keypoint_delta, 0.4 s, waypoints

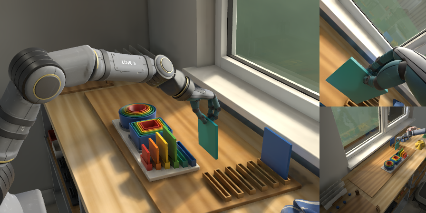R 108 489 1040, 18 98 7, 92 -20 34, 2, tips 13 32 104, 18 46 105, 4 47 105. Base. Camera 651, -2 39 92, 100 4 0

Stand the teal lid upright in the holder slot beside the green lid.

R428502530494500499487503496t502513495i499491496m500496498 B500499500
